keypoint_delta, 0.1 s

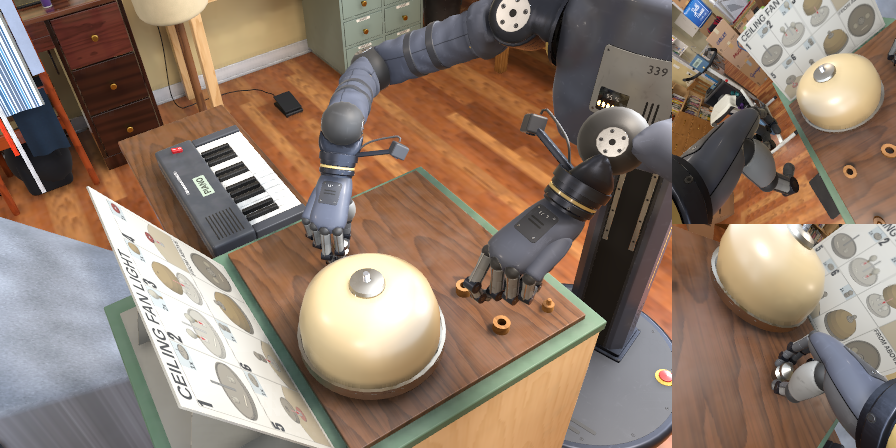R -61 750 749, 1 100 0, -34 0 -94, 19, tips 15 28 125, 24 62 126, 6 63 126, -10 40 66, -21 39 59. L 162 594 503, 0 100 0, 89 0 46, 32, tips 16 -14 108, 16 -79 109, 6 -44 74, -10 -40 66, -21 -39 60. Camera 778, -6 67 74, 100 9 0

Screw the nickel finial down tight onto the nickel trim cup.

R500501500495500486505500515t500500500i500499500m500494499r500500500l499500500 L500500500504500502496500498t500500500i500500500m500500500r500500500l501500499
